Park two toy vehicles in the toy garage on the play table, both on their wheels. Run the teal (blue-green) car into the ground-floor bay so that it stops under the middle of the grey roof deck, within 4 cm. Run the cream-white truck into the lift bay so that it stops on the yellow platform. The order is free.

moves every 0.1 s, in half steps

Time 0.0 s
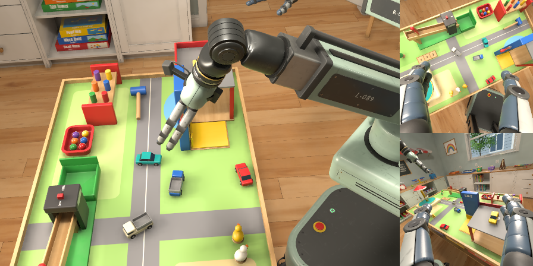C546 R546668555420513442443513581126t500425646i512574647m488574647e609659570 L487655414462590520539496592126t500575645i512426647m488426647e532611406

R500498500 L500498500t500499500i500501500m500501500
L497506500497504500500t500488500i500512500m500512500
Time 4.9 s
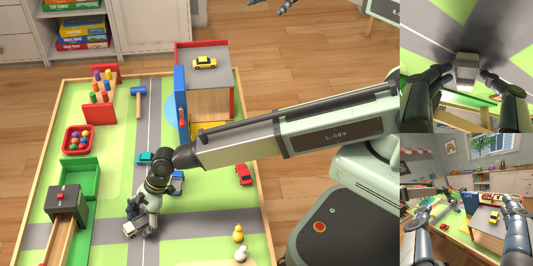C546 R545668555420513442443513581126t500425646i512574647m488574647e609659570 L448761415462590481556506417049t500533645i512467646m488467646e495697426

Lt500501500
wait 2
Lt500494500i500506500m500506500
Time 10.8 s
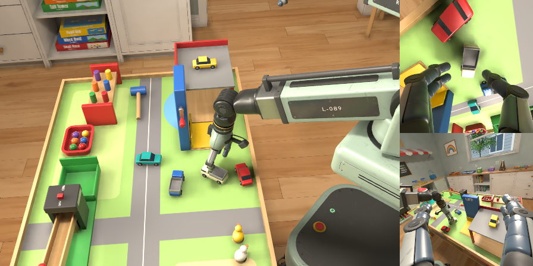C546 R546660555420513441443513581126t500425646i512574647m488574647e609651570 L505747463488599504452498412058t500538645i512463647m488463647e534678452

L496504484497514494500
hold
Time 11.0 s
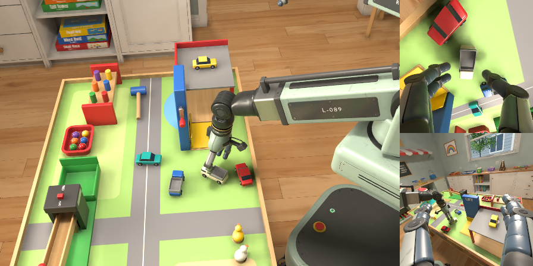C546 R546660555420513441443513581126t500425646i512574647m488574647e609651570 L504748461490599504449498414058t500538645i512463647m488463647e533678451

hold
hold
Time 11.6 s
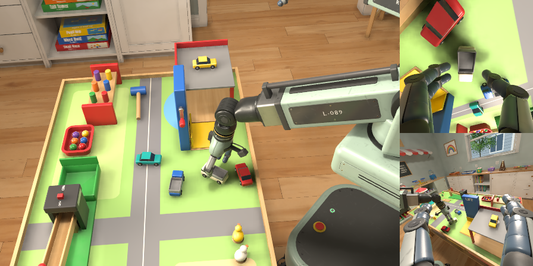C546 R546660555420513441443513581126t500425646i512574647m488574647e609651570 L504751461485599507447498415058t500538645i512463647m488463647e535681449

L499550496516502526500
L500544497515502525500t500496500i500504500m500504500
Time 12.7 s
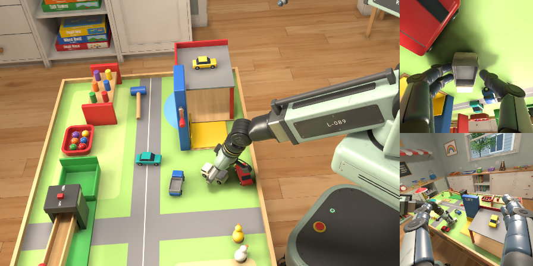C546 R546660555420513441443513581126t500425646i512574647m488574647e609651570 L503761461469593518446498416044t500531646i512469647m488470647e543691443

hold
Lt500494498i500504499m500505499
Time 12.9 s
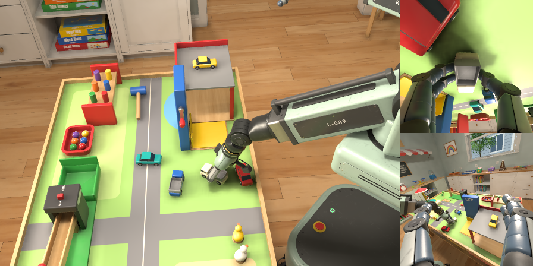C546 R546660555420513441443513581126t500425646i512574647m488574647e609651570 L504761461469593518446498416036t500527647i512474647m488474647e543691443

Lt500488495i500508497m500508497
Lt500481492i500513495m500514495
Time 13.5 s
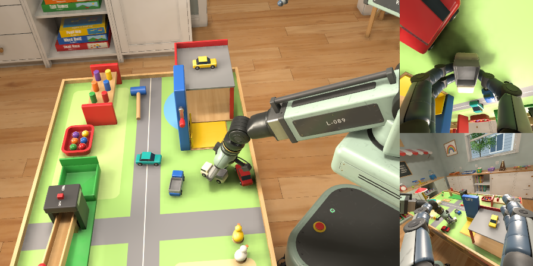C546 R546660555420513441443513581126t500425646i512574647m488574647e609651570 L503759461471595516446498416034t500526645i512474646m488474647e542689444

L497444506485498475500
L497438508484496477500
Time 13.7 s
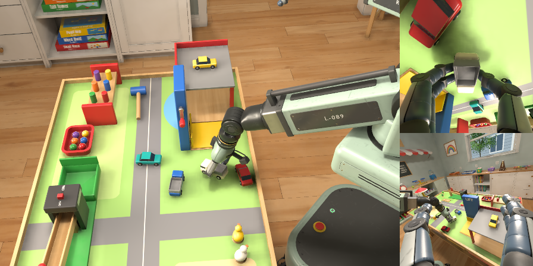C546 R546660555420513442443513581126t500425646i512574647m488574647e609651570 L503754461479597511446498416034t500526645i512474646m488474646e539685446

L498442515489494485500
L498456527500490500500
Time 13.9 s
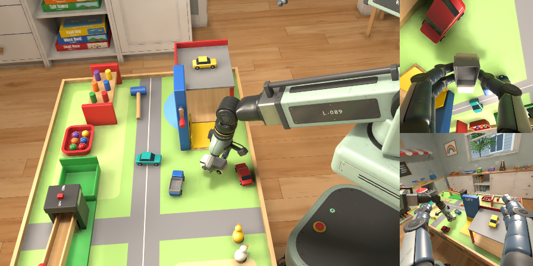C546 R546660555420513441443513581126t500425646i512574647m488574647e609651570 L503749462482598507448497415034t500526645i512474646m488474646e536680449

L500470541508486514500
L504482560513480523500
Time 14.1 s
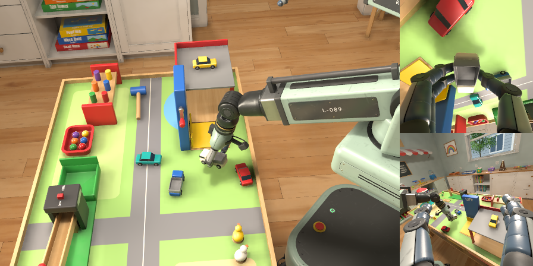C546 R546660555420513441443513581126t500425646i512574647m488574647e609651570 L503747466477597509452497412034t500526645i512474646m488474646e537678451

L509490577515472525500
L521494593509466519500
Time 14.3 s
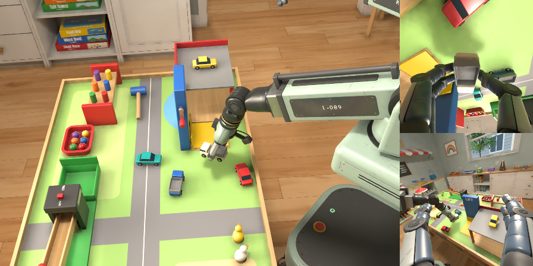C546 R546660555420513442443513581126t500425646i512574647m488574647e609651570 L504746473469595511460498408034t500526645i512474646m488474646e542678454

L532498604504460510500
L546498608501458504500
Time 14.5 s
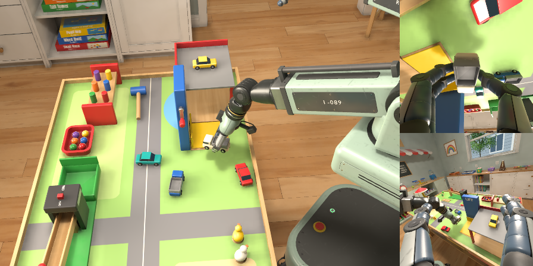C546 R546660555420513442443513581126t500425646i512574647m488574647e609651570 L507746482466594507472497404034t500526645i512474646m488474646e546679462

L556498604503456503500
L556500593501458501500
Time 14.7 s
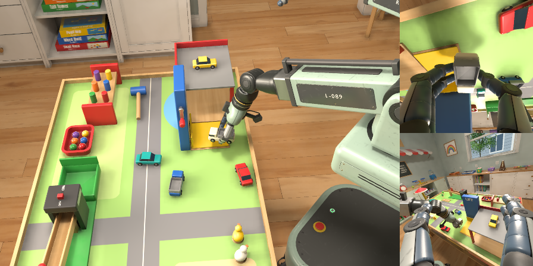C546 R546660555420513441443513581126t500425646i512574647m488574647e609651570 L512746491464593503485497401034t500526645i512474646m488474646e550679472

L551506581500462500500
L540510567500468500500
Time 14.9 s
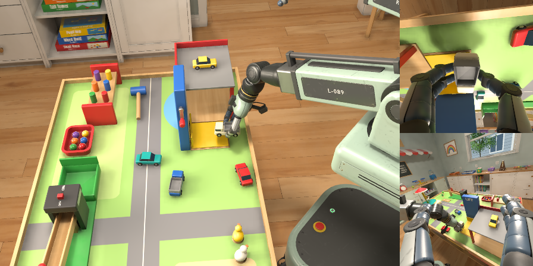C546 R546660555420513441443513581126t500425646i512574647m488574647e609651570 L516747498464593499496497400034t500526645i512474646m488474646e554680480

L532512552501474499500
L524510535501482499500
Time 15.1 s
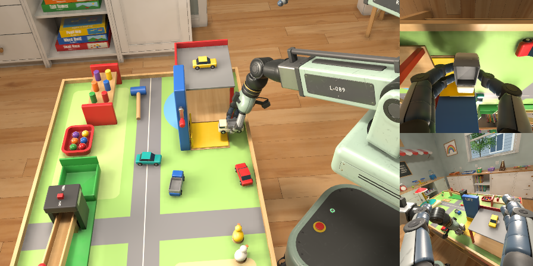C546 R546660555420513442443513581126t500425646i512574647m488574647e609651570 L519748502464593496504497400034t500526645i512474646m488474646e556681486

L516508520501490499500
hold
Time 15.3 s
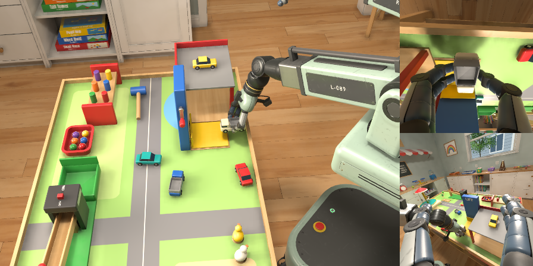C546 R546660555420513442443513581126t500425646i512574647m488574647e609651570 L520749504464593495506497400034t500526645i512474646m488474646e557682488

L504500504
hold
hold
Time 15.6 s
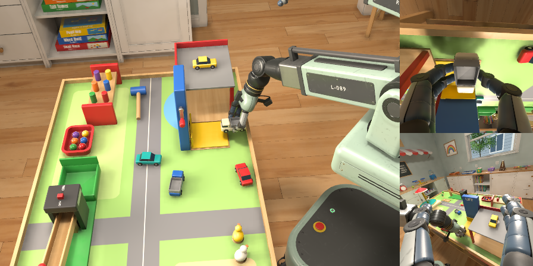C546 R546660555420513442443513581126t500425646i512574647m488574647e609651570 L521749504465593495507498400034t500526645i512474646m488474646e557682489

hold
L491504503t500483495i500513497m500514496
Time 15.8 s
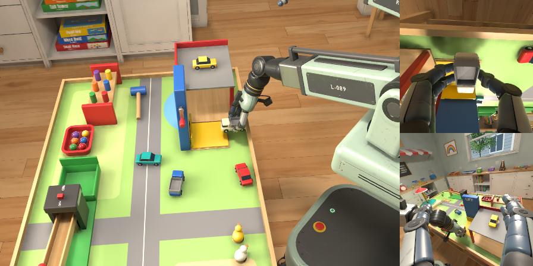C546 R546660555420513442443513581126t500425646i512574647m488574647e609651570 L521749504465593496507498400034t500526645i512474646m488474646e557682489

L483510505t500487497i500511498m500512497
L466520510t500489497i500509498m500510497
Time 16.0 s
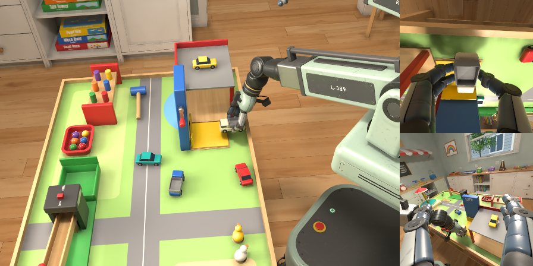C546 R546660555420513441443513581126t500425646i512574647m488574647e609651570 L519750505465593495507498400035t500526645i512474646m488474647e556683489

L454528515t500491498i500508498m500508498
L443534518500498503500t500492498i500507498m500507498
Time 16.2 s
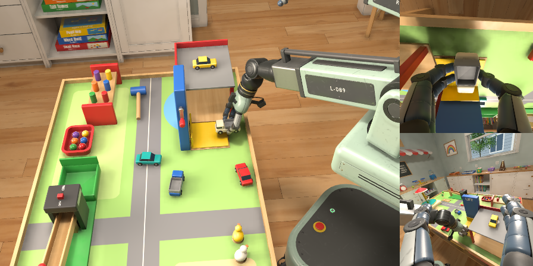C546 R546660555420513442443513581126t500425646i512574647m488574647e609651570 L515753506465593495507498400035t500526645i512474646m488474647e552685491

L443534518i500506498
L451530512t500493498m500506498
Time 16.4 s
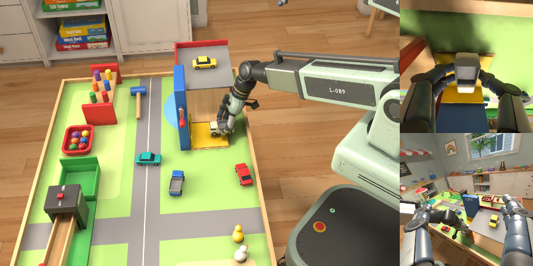C546 R546660555420513442443513581126t500425646i512574647m488574647e609651570 L510756508464593495507498400035t500527646i512474646m488474646e548688493

L460524507i500505499m500506499
L465516503t500494499m500505499
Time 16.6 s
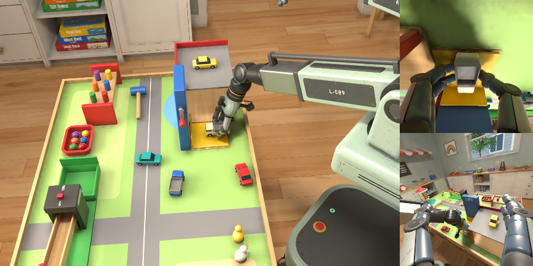C546 R546660555420513442443513581126t500425646i512574647m488574647e609651570 L506758508464593495507498400036t500527646i512474646m488474646e544690494

L466508499i500504499
L468502497
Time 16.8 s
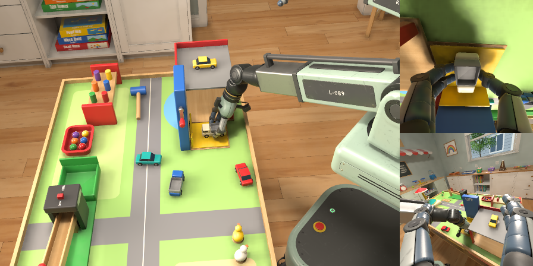C546 R546660555420513442443513581126t500425646i512574647m488574647e609651570 L504759509464593495507498400036t500527646i512474646m488474647e542692495

L470498498
L477498499
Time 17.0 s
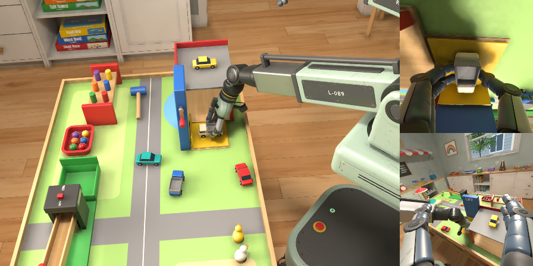C546 R546660555420513442443513581126t500425646i512574647m488574647e609651570 L501759508464593495507498400036t500527646i512474646m488474647e539692495

L483498499t500496499i500503499m500504499
Lt500498500i500501500m500501500
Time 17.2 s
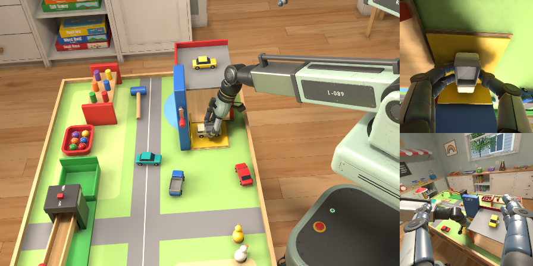C546 R546660555420513441443513581126t500425646i512574647m488574647e609651570 L499759508464593495507498400036t500527646i512473646m488474647e538692495

Lt500501500i500499500m500499500
Lt500503500i500497500m500497500
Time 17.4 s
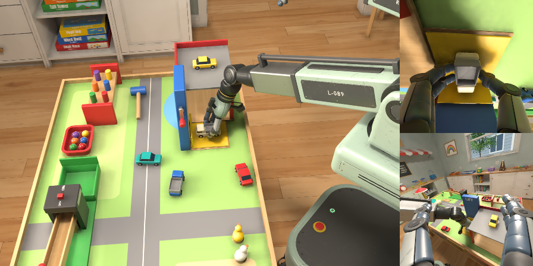C546 R546660555420513441443513581126t500425646i512574647m488574647e609651570 L499759508464593495507498400038t500528646i512472646m488473647e537692495

Lt500505500i500495500m500495500
Lt500509499i500492500m500493500
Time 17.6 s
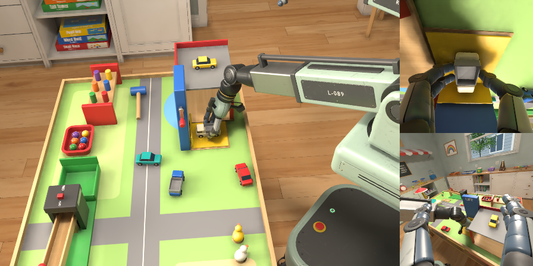C546 R546660555420513441443513581126t500425646i512574647m488574647e609651570 L499759508464593495507498400043t500531646i512470646m488470647e538692495

Lt500506499i500495500
hold
